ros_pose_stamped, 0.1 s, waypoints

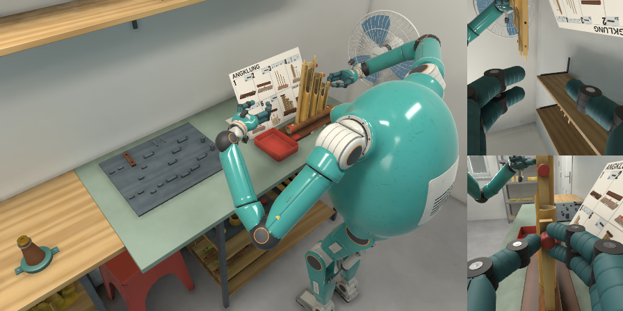R 417 -285 178, 6 100 1, 100 -6 0, 4, tips 0 -12 145, 12 10 147, -12 10 146. L 375 201 292, 38 -93 -1, 93 38 0, 40, tips 0 29 145, 12 -28 147, -12 -28 147. Base. Camera -370 911 961, 59 -46 -66, -63 -77 -2
right_pose: {position: {x: 0.4166, y: -0.2847, z: 0.1780}, orientation: {x: -0.511, y: -0.484, z: -0.518, w: 0.487}}
right_gripper: {position: 0.0045}
right_thumb: {thumb_x: 0.0000, thumb_y: -0.0119, thumb_z: 0.1447}
right_index: {index_x: 0.0115, index_y: 0.0096, index_z: 0.1468}
right_middle: {middle_x: -0.0115, middle_y: 0.0098, middle_z: 0.1464}
left_pose: {position: {x: 0.3745, y: 0.2014, z: 0.2923}, orientation: {x: 0.397, y: 0.590, z: -0.394, w: 0.583}}
left_gripper: {position: 0.0402}
left_thumb: {thumb_x: 0.0000, thumb_y: 0.0293, thumb_z: 0.1453}
left_index: {index_x: 0.0115, index_y: -0.0276, index_z: 0.1470}
left_middle: {middle_x: -0.0115, middle_y: -0.0284, middle_z: 0.1471}
base: {forward: 0.0000, left: 0.0000, turn_left: 0.000}

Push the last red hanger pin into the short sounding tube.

right_pose: {position: {x: 0.4166, y: -0.2847, z: 0.1779}, orientation: {x: -0.508, y: -0.480, z: -0.520, w: 0.490}}
right_gripper: {position: 0.0172}
right_thumb: {thumb_x: 0.0000, thumb_y: -0.0191, thumb_z: 0.1449}
right_index: {index_x: 0.0115, index_y: 0.0179, index_z: 0.1469}
right_middle: {middle_x: -0.0115, middle_y: 0.0179, middle_z: 0.1466}
left_pose: {position: {x: 0.3739, y: 0.2014, z: 0.2925}, orientation: {x: 0.397, y: 0.590, z: -0.395, w: 0.582}}
left_gripper: {position: 0.0407}
left_thumb: {thumb_x: 0.0000, thumb_y: 0.0302, thumb_z: 0.1453}
left_index: {index_x: 0.0115, index_y: -0.0278, index_z: 0.1469}
left_middle: {middle_x: -0.0115, middle_y: -0.0285, middle_z: 0.1471}
base: {forward: 0.0000, left: 0.0004, turn_left: 0.000}
